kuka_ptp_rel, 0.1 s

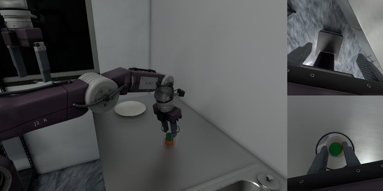R joints 23 79 26 0 59 0, 621 -426 74, 25 -10 -96, -39 -92 0, 36. L joints -38 14 79 0 87 38, 343 -31 366, 0 0 -100, 0 -100 0, 110. Torso joints 782. Camera 24 -574 525, 83 38 -41, 42 -91 -1

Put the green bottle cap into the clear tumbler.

R: PTP_REL {A1 -0.01, A2 -0.72, A3 0.49, A4 0.00, A5 0.23, A6 0.02}
R: GRIP(46.8)
